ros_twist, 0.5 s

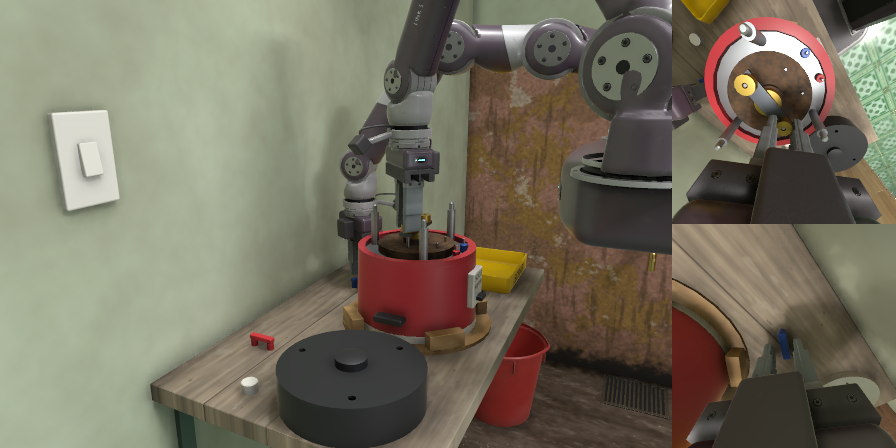R 544 -93 35, 0 0 -100, 87 -50 0, 27. L 380 44 189, 0 0 -100, -69 73 0, 21. Base. Camera 59 804 402, 50 -83 -25, -86 -51 -3

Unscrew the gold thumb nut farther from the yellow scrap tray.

right_twist: {linear: {x: 0.001, y: -0.001, z: 0.031}, angular: {x: 0.00, y: 0.00, z: 0.00}}
right_gripper: {position: 0.027}
left_twist: {linear: {x: 0.000, y: 0.002, z: 0.000}, angular: {x: -0.02, y: -0.01, z: 1.99}}
left_gripper: {position: 0.000}
cmd_vel: {linear: {x: 0.000, y: 0.000}, angular: {z: 0.000}}
